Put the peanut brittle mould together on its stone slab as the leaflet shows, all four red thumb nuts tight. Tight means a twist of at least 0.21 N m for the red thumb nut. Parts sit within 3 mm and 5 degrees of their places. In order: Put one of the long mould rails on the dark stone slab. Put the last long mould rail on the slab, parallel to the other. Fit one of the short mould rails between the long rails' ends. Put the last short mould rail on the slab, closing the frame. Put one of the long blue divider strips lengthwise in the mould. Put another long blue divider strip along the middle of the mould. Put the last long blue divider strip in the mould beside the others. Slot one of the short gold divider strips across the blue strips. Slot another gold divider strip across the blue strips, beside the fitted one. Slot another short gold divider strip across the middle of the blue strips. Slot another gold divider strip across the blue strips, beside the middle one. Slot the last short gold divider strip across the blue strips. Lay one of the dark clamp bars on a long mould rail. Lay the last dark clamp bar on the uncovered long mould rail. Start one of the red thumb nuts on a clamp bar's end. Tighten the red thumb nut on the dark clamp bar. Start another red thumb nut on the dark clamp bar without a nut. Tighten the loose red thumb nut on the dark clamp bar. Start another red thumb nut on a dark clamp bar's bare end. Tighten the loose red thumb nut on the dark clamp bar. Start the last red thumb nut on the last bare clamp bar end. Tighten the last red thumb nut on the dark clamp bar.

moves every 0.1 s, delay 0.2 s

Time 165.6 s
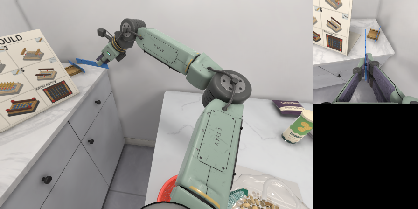C543 R439577398429563530532492594002e550559319 E509543

R492500442499487500500e516507490
R485501445499485500500
R480502447498483500500
R475503448498481500500
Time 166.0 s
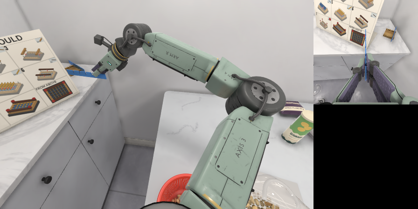C543 R439577374425564518518492598002e558560314 E509543

R473503451499481500500
R472502452499481500500
R471502452499481500500
R472502454499481500500
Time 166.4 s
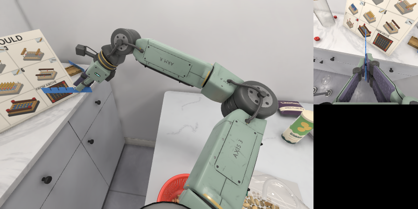C543 R428578352423564497491494599002e553565319 E509543

R471502452499480501500
R471501453499481500500
R471501454499482500500
R472500453499482500500
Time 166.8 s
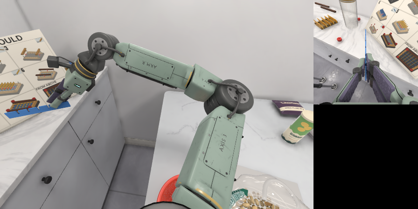C543 R416579332427564475464495593002e542568326 E509543

R472500452499482500500
R473499451499483500500
R474499451499485500500
R475498449499486500500e460495508
